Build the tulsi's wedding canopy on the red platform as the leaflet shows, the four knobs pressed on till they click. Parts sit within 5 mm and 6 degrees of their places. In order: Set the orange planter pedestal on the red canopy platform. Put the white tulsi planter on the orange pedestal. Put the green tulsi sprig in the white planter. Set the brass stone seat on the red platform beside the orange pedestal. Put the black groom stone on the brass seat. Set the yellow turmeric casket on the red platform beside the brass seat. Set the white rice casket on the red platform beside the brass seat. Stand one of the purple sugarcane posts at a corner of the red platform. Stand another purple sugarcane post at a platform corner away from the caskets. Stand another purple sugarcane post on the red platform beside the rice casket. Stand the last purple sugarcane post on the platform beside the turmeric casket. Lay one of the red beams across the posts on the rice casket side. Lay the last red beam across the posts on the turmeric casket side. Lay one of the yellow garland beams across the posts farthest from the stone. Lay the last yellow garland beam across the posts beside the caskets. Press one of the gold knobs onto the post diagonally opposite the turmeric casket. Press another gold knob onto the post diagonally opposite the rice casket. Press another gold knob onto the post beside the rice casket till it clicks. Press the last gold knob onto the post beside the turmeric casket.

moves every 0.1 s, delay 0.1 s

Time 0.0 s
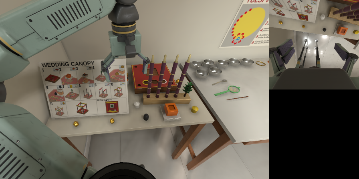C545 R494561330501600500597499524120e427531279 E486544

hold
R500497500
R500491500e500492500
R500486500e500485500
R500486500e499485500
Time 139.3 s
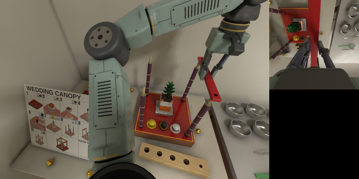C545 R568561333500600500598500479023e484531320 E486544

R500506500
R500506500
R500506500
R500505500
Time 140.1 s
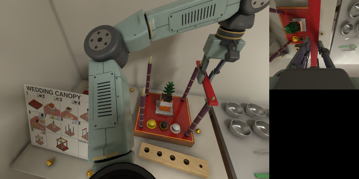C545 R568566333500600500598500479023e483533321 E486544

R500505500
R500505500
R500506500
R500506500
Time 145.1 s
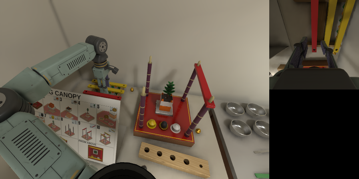C545 R460611369500600500523500597043e421557288 E486544

hold
Re502489499
Re505475497
Re508466495
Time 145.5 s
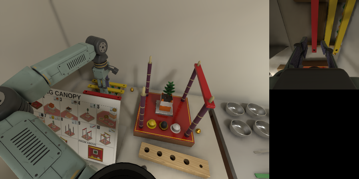C545 R460611369499600500523500597043e421555288 E486544

Re511464496
Re514464497
Re515466497
Re517467498
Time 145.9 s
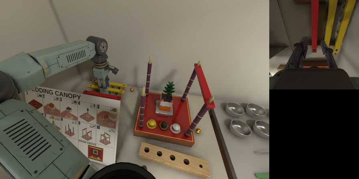C545 R460611369499600500523500597043e425541286 E486544

Re518469499
Re513479499
hold
hold
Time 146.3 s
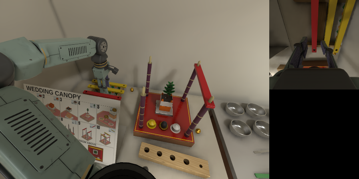C545 R460611369499600500523500597043e432529286 E486544

R495509501e493512501
R490518502e487524503
R487523503e484530503
R487521504e485529502
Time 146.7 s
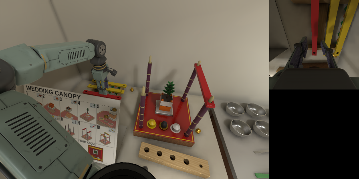C545 R458616369499600500523500597043e429533286 E486544

R488519503500500500500e486529502
R490518503e489526501
R490518502e492520501
R492515502
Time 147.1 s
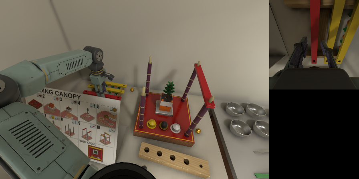C545 R453624371500600500523500597043e424545287 E486544

R493513502
R494511501
R496506501
R498502500
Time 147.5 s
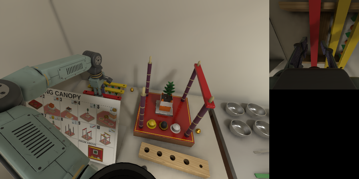C545 R450629371500600500523500597043e423549287 E486544

hold
R500500499500500500472
hold
R500500500
hold
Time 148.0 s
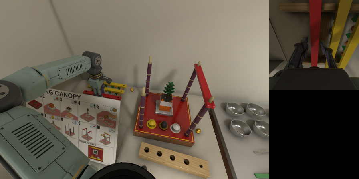C545 R450629371500600500523500597038e422550287 E486544

hold
hold
hold
hold
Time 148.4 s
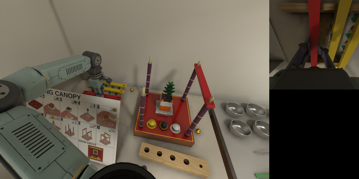C545 R450629371500600500523500597023e422550287 E486544

hold
hold
R500493500
R500485500
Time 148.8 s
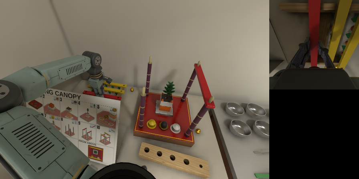C545 R450629371500600500523500597023e422550287 E486544

R501477500500502500500
R502472500500505500500
R506465500500508500500e500496497
R510461499500511500500e500498499
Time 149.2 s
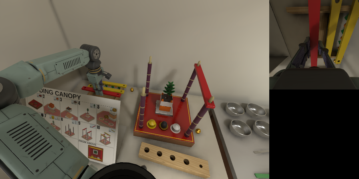C545 R450619371500600500528500596023e423546286 E486544

R516459497499514500500e501499501
R522456496499517500500e503499504
R526460495499519500500e506494505
R528463494499520500500
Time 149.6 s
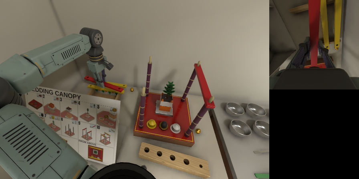C545 R458601370500600500547500588023e423545286 E486544

R530465492500522499500
R529466491500522499500
R527468490499522500500
R527467488499522500500
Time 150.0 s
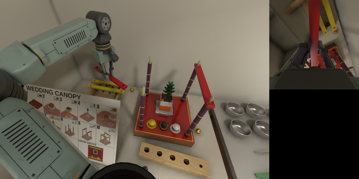C545 R469587367500600500572500569023e427540288 E486544

R525467486500522500500
R523466485500522500500
R523466484499522500500
R524468483499521500500
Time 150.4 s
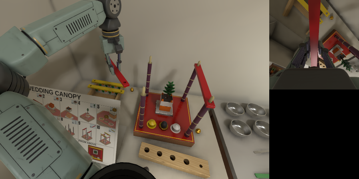C545 R481571360500600500592500540023e431534289 E486544

R527469482499522499500
R529471482500522499500
R534473482500521500500
R538476483499520500500
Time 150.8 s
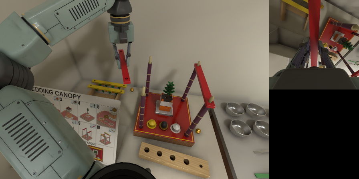C545 R491560353500600500599500513023e434531290 E486544

R540482484499518500500e519488512
R541488485500516500500
R537496487500512500500
R531504490500509500500
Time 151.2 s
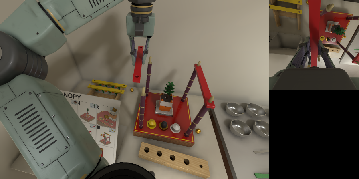C545 R508553347499600500599501488023e441527295 E486544

R519509495499506499500
R509510498500504499500
R503508499
R501505500
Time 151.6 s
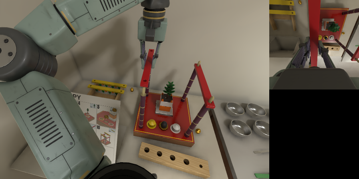C545 R515557344500600500598500480023e444527299 E486544

hold
hold
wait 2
R500502500
R500503500
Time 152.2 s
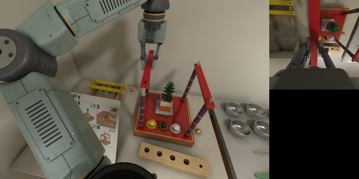C545 R515558345500600500598500480023e444528299 E486544

R500504501
R500504501
R500505500
R500505500
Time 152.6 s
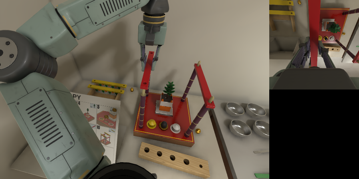C545 R515559345500600500598500480023e444529299 E486544

R500505500
R500505500
R500506500
R500506500
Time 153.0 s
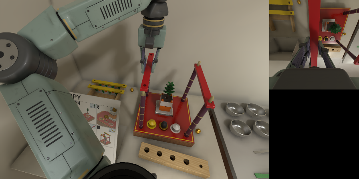C545 R515562345500600500598500480023e443530299 E486544

R500506500
R500505500
R500505500
R500505500
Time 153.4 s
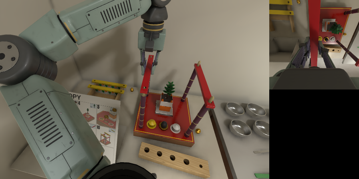C545 R515564345500600500598500480023e442531300 E486544

R500506500
R500506500
R500506500
R500505500
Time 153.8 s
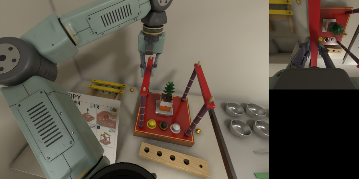C545 R515567345500600500598500480023e442532300 E486544

R500505500e499500498
R500505500e499500498
R499505500e499501500
R500505500e499501501
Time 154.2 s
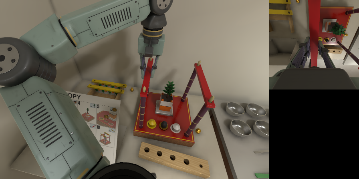C545 R515568345500600500598500480023e441532299 E486544

hold
hold
R500502500
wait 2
R500500500
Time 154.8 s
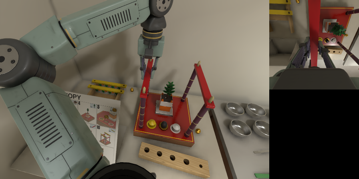C545 R515569345500600501598500480023e441533299 E486544

R500500500499500500517
hold
hold
hold
hold
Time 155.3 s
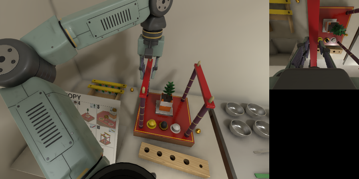C545 R515569345500600500598500480034e441533299 E486544

hold
R500496500
R500488500500499500500
R498480502500497500500
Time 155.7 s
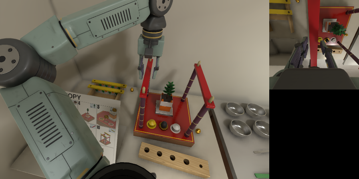C545 R515569345500600500598500480040e441532299 E486544

R495474504500494500500
R487477510500490500503
R477484517500487500500
R470495523500483500500
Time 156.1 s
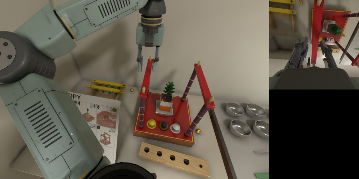C545 R513560347500600500599500488040e443529298 E486544

R467506525500480500500
R468514525500479500500e493503494
R470519523500479500500e493504495
R472521522500478500500
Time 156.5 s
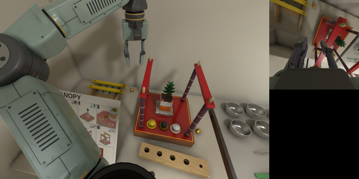C545 R500561357501600499599499515043e440529296 E486544

R473522521500477501500
R474524521501477501500
R477525519501477500500
R478527518501477500500
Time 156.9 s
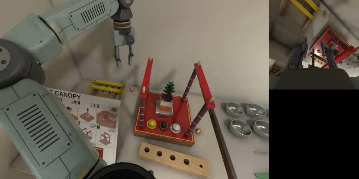C545 R488569365500600499589500546043e437531295 E486544

R480529516500478500500
R481531516500478500500e492520506
R482533517501477500500e492524508
R483534517501478500500
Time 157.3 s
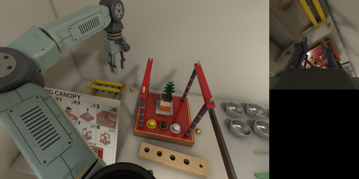C545 R480582373501600499569500572043e435537296 E486544

R482535516500479501500
R480535515500480500500
R480535514501482500500
R480533511501485500500
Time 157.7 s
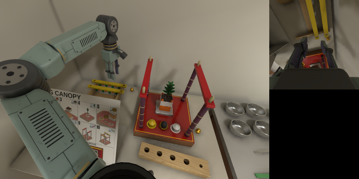C545 R472596379501600499544500590043e433545299 E486544

R484528508500488500500
R487523505500491500500
R491516503501495500500
R494509501
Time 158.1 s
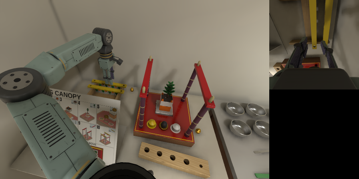C545 R465608383502600499527500596043e431551300 E486544

R497504501500499501500
hold
R500501500
hold
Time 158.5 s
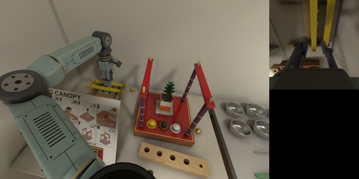C545 R464611384501600500524500597043e430552300 E486544

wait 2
R495509501
R490517502
R488522502500499500500
R489521502
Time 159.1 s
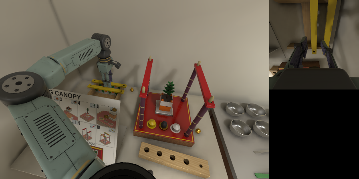C545 R462614384501600500524500597043e430554299 E486544

R489520503
R490518503
R491517502
R491515502
